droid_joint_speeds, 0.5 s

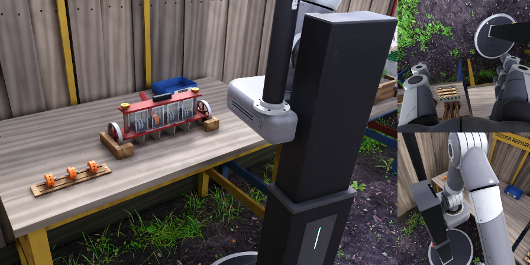R joints 92 15 -9 113 -13 60 151, -22 -465 336, 0 0 -100, 0 100 0, 152, tips 0 -92 176, 30 90 178, 0 90 178, -30 90 178. Torso joints 898. Base. Camera -732 661 719, 80 -37 -47, -40 -92 4

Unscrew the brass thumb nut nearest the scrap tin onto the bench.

[0.00, 0.00, 0.00, 0.00, 0.00, 0.00, 0.00, 0.00, 0.000, 0.000, 0.000, 0.000, 0.000, 0.000, 0.000, 0.000, 0.000, 0.000, 0.000, 0.000, 0.000, 0.000, 0.000, 0.263]
